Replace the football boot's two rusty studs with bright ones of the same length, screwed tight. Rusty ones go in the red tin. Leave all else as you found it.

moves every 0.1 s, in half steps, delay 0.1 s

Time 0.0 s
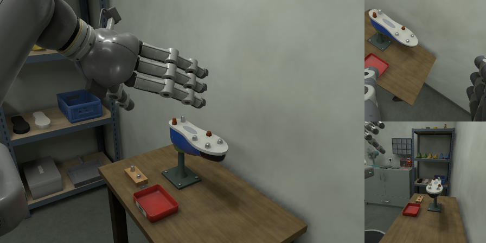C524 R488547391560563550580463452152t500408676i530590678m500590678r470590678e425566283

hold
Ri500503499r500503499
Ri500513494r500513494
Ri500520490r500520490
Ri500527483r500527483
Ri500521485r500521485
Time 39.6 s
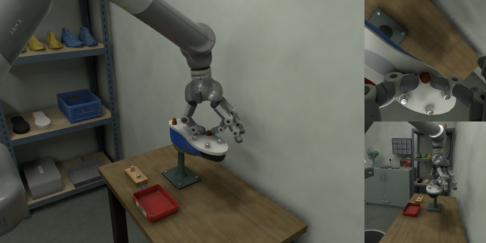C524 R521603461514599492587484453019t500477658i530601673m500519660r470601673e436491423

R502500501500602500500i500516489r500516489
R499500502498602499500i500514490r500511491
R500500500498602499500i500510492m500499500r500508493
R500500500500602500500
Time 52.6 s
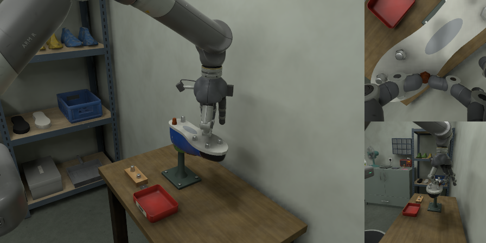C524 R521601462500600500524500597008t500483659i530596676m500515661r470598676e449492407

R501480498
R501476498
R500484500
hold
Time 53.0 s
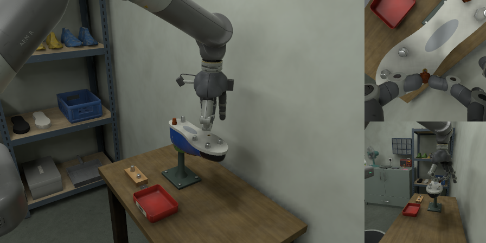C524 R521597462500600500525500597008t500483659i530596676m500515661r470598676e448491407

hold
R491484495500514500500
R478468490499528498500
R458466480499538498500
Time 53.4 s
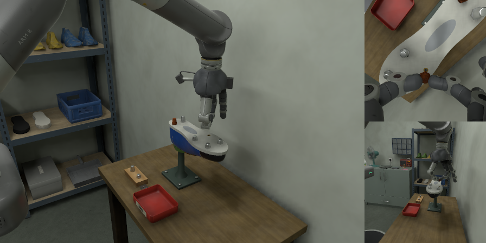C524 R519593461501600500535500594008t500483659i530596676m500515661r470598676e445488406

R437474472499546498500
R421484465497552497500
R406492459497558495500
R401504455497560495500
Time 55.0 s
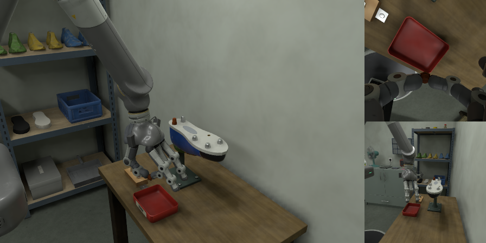C524 R478629439513598487589482458008t500483659i530596676m500515661r470598676e422479414

R532544511
R519526505
R508510502501500498500
hold
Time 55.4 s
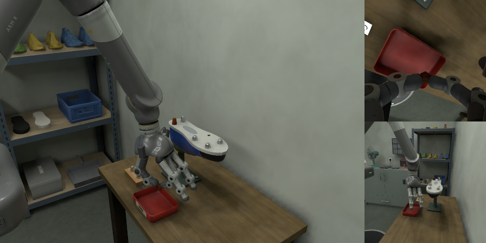C524 R484638441515598486588481457008t500483659i530596676m500515661r470598676e429487422

hold
R502516501
R502534501
R501546502
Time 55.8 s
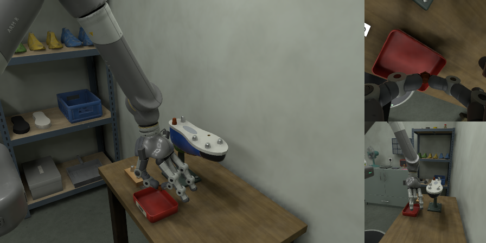C524 R484642441515598486588480457008t500483659i530596676m500515661r470598676e430489425

R501546502
R502540501
R500532500
R500522500
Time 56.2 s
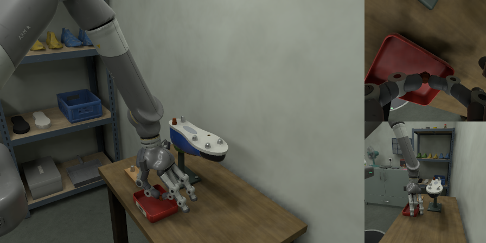C524 R484651441515598486588480457008t500483659i530596676m500515661r470598676e434495430

R500514500
R500508500
hold
hold
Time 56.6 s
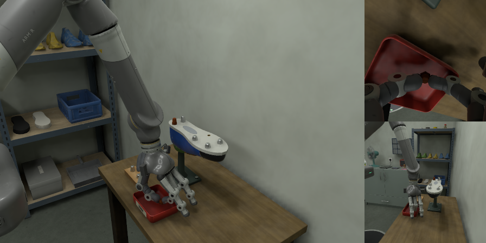C524 R484653441515598486588480457008t500483659i530596676m500515661r470598676e435497431

hold
Rt500509494m500483490
Rt500500501m500499500
Rt500498500m500501500
Rt500497500m500503500
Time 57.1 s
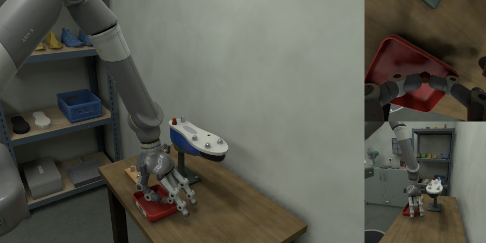C524 R484653441515598486588480457009t500483659i530596676m500515661r470598676e435496431

Rt500496500m500505500
R500496500t500493499i500508496m500507499r500508496
R498478499i500516491r500515491
R493458496500498500500t500497499i500517490r500518488
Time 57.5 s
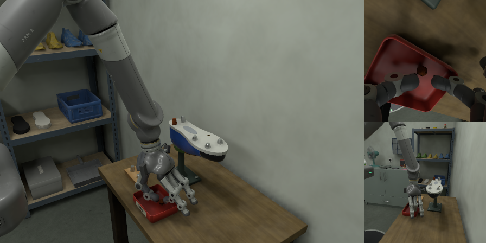C524 R484652441515598486588480457020t500477658i530600674m500520661r470602673e434496430

R470456489501494502500i500516490m500501500r500515489
R448466487500484506500i500512491r500511491
R446478491497456512500i500509493r500508493
R457486498494426513500i500506495e508476459
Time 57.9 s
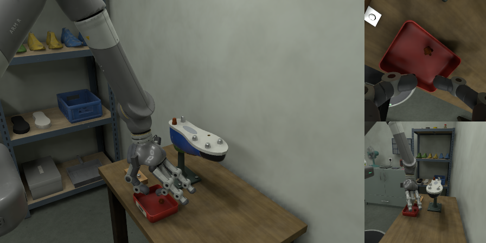C524 R476643439514598488593483467024t500476658i530619661m500522660r470620661e429488424

R463490504492410514500r500503497e516482459
R463488512492402514500i500501499
R465488521492400514500r500501499
R468490526494402515500
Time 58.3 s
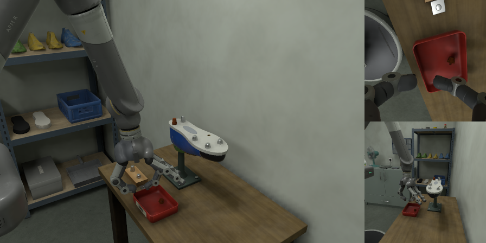C524 R468641441511599491593493536024t500476658i530624658m500522660r470624657e431484416

R472492532494400515500i500502498
R479490538496400513500
R484492543497400512500
R487494544497400512500
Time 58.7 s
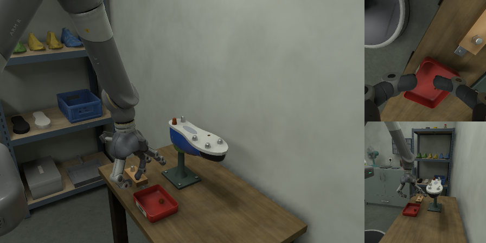C524 R461638450507600494532503595024t500476658i530623659m500522660r470624657e436484410

R493496548497400510500
R496496549500400508500
R498498549500400508500
R502500551500402508500
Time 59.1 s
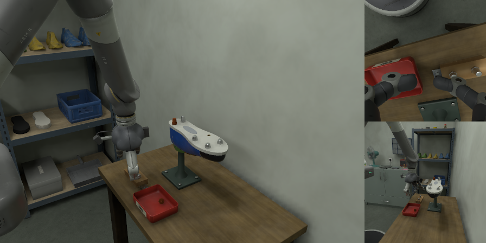C524 R460638461504600497457505590024t500476658i530623659m500522660r470624657e444488408

R505504549500402506500
R508506546503402505500
R507508541503404505500
R507512535501408504500
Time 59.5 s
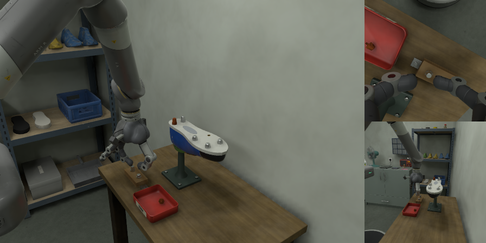C524 R461639471501600499407501536024t500476658i530623659m500522660r470624657e453495407

R506518524501424502500e534534497
R502518513502446501500e526526497
R501512502502472501500
R500504500
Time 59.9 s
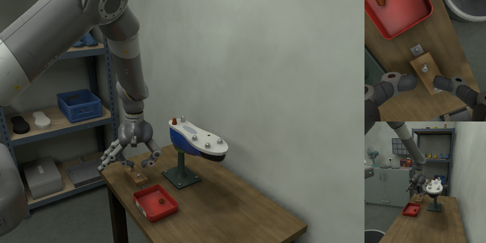C524 R462642475500600500400500495024t500476658i530623659m500522660r470624657e459501407

hold
hold
R498518499
R498536499
R498538501
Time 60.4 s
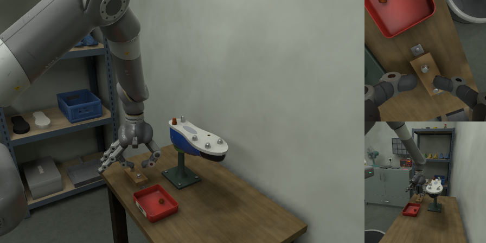C524 R462645475500600500400500494024t500476658i530623659m500522660r470624657e460504409

R500530500
R500522500
R500516500
R500510500
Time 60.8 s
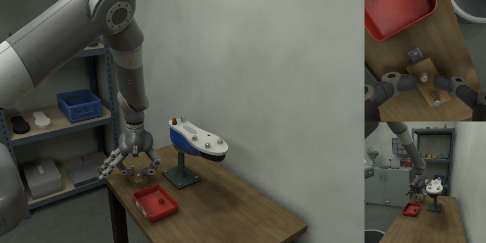C524 R462651475500600500400500494024t500476658i530623659m500522660r470624657e461506411

hold
hold
R500500500
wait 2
R501502498t500505500i500502498m500495500
hold
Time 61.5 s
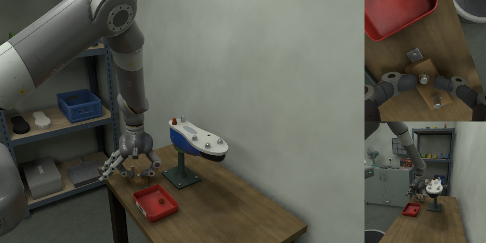C524 R462652475500600500400500494023t500476658i530623659m500522660r470624657e461507411

Rm500495500
Rt500503500m500495500
Rt500503500m500495500
Rt500503500m500494500
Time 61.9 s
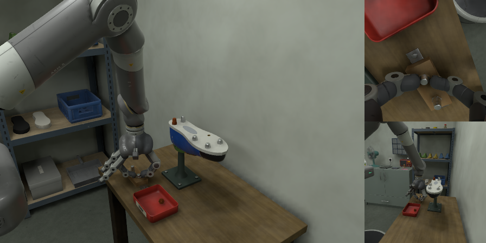C524 R462653475500600500400500494013t500480658i530622659m500517660r470624657e461507411

Rt500504500m500494500
Rt500502498i500502498m500494496r500499501
Rt500509494i500499501m500484489r500496504
R500498500t500516489i500495504m500475481r500493506
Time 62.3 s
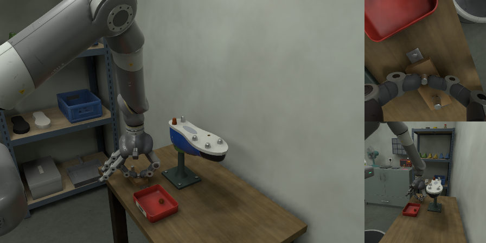C524 R462652475500600500400500494009t500481658i530621660m500513661r470624657e461507411

R500486500500502500500t500518488i500493506m500472479r500492506
R500472500500504500500t500519488i500492506m500471479r500492506
R505456497500516500500i500492506r500492506
R513440498500530500500i500493505r500492505
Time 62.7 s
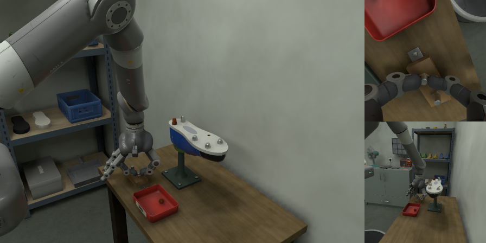C524 R462649475500600500400500496008t500482658i530615665m500513661r470616664e461505410

R524422496500538500500i500494504r500492505
R537408496500542500500i500497502r500492505
R548398493500546500500i500498501r500492505
R557396489499550502500i500498501r500492505
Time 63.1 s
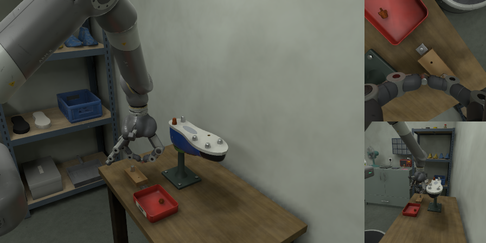C524 R467633474501600501403500522008t500482658i530607671m500514661r470606670e455495403

R565396490499550502500i500498501r500492504
R572400487498550499500i500497502
R579406485498550499500
R586412483499550502500e495490480
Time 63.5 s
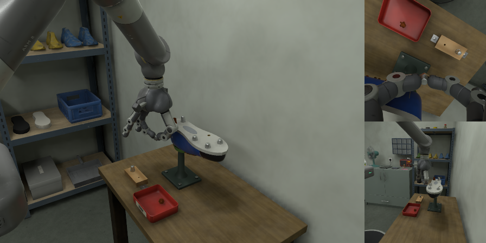C524 R483607471501600500421500561008t500482658i530604672m500514661r470596676e447485394

R593424479499552502500e506500485
R601438475498554499500i500501499r500499501
R601460475498554499500
R596482475500552500500i500500499
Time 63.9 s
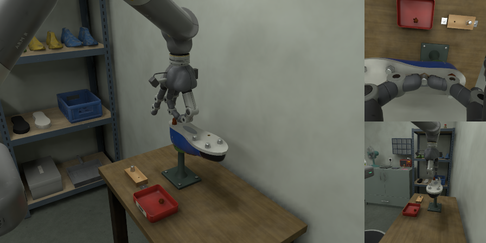C524 R501593467500600500447500585008t500482658i530603673m500514661r470596676e449485392

R581510477500548500500i500498501r500499500
R561530484498544499500i500496502
R536540491499534498500i500495503
R516538496501524498500
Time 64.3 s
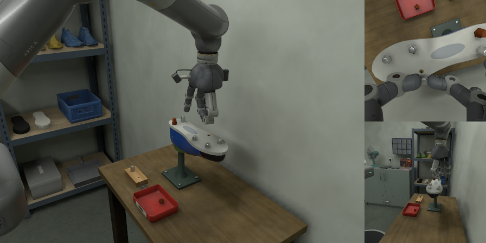C524 R520594462499600500485500599008t500482658i530601674m500514661r470594677e456493395

R505524497501512498500
hold
hold
hold
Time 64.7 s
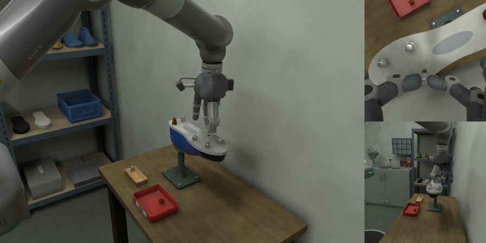C524 R521599462500600500493500600008t500482658i530598676m500514661r470594676e457494395

R498508499
R498516501
R499516502
R500512500
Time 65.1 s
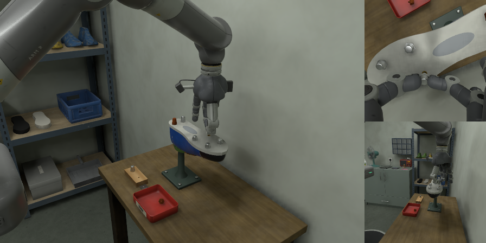C524 R521601462500600500493500600008t500482658i530598676m500514661r470594676e457494396

R501508498
R500506500
R500506500
R500504500500504500500
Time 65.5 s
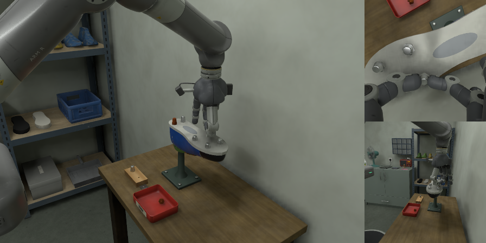C524 R521602462500600500493500600008t500482658i530598676m500514661r470594676e458495396

R500502500500520500500
R501500498500540500500
R501500498500568500500
R501500498500592500500
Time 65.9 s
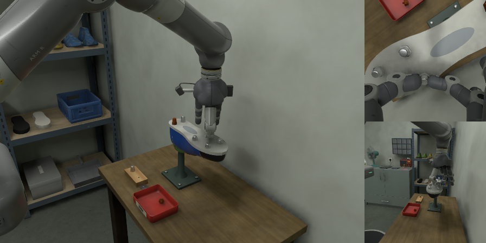C524 R521603462500600500515500599008t500482658i530598676m500514661r470594676e457494398

R501500498500602500500e490496514
R499502498500602500500
R499502498500602500500
R499502498500602500500i500500499m500469478
